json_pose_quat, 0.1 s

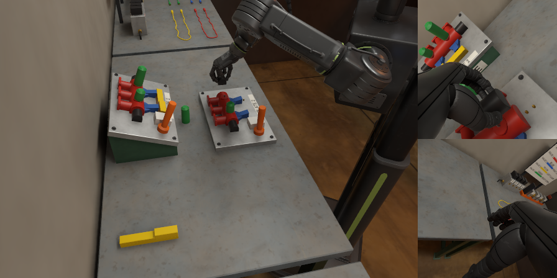R 411 -341 276, 0 0 -100, 100 0 0, 81, tips 13 -10 103, 18 89 104, 3 90 105, -11 90 102, -24 88 86. L 520 0 120, -1 1 -100, -84 -54 1, 26, tips 13 -20 104, 20 -59 105, 6 -59 105, -8 -36 47, -18 -35 42. Base. Camera 155 949 749, 29 -67 -68, -91 -40 0
{"right": {"position": [0.411, -0.341, 0.276], "rotation": [0.001, 0.707, 0.707, -0.001], "gripper": 0.081, "thumb": [0.013, -0.010, 0.103], "index": [0.018, 0.089, 0.104], "middle": [0.003, 0.090, 0.105], "ring": [-0.011, 0.090, 0.102], "little": [-0.024, 0.088, 0.086]}, "left": {"position": [0.520, 0.000, 0.120], "rotation": [0.000, -0.877, 0.480, 0.005], "gripper": 0.026, "thumb": [0.013, -0.020, 0.104], "index": [0.020, -0.059, 0.105], "middle": [0.006, -0.059, 0.105], "ring": [-0.008, -0.036, 0.047], "little": [-0.018, -0.035, 0.042]}, "base": [0.000, 0.000, 0.000]}

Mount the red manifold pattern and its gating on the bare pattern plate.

{"right": {"rotation": [0.000, 0.707, 0.708, -0.001]}, "left": {"position": [0.534, -0.026, 0.079], "rotation": [0.001, -0.884, 0.468, 0.000], "gripper": 0.012, "thumb": [0.014, -0.037, 0.099], "index": [0.019, -0.050, 0.103], "middle": [0.005, -0.051, 0.102]}}
